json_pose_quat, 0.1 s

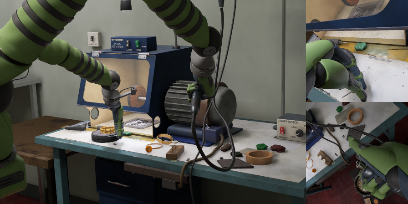R 572 -422 270, 4 85 -53, 64 -43 -64, 0, tips 73 113 91, 22 34 57, 5 35 55. L 831 45 45, 0 -8 -100, -73 -69 6, 4, tips 15 -29 147, 22 -43 142, 6 -52 145. Camera -623 -1242 565, 78 60 -20, 60 -80 -4
{"right": {"position": [0.572, -0.422, 0.270], "rotation": [0.450, -0.826, -0.289, -0.180], "gripper": 0.000, "thumb": [0.073, 0.113, 0.091], "index": [0.022, 0.034, 0.057], "middle": [0.005, 0.035, 0.055]}, "left": {"position": [0.831, 0.045, 0.045], "rotation": [0.038, 0.918, -0.395, 0.014], "gripper": 0.004, "thumb": [0.015, -0.029, 0.147], "index": [0.022, -0.043, 0.142], "middle": [0.006, -0.052, 0.145]}}

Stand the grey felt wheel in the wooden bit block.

{"right": {"position": [0.572, -0.423, 0.270], "rotation": [0.447, -0.828, -0.288, -0.178], "thumb": [0.073, 0.112, 0.091], "index": [0.022, 0.042, 0.056], "middle": [0.005, 0.037, 0.053]}, "left": {"position": [0.830, 0.027, 0.072], "rotation": [0.078, 0.909, -0.402, 0.080], "gripper": 0.000, "thumb": [0.014, -0.035, 0.147], "index": [0.023, -0.043, 0.142], "middle": [0.006, -0.046, 0.142]}}
